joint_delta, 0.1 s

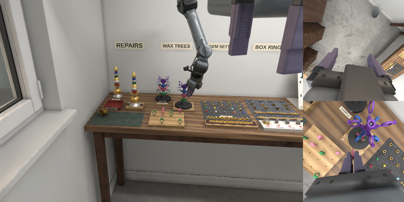R joints -28 72 -77 104 35 -49 -58, -30 -488 112, 10 -39 -92, -84 -53 14, 11. L joints 16 123 -15 133 -70 25 129, 292 448 562, 0 0 -100, 0 -100 0, 94. Torso joints 759. Base. Camera 514 715 628, -23 -89 -39, -97 25 -1

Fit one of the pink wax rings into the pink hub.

R471472477446609521488499 L499500501500500500501500 B500500500
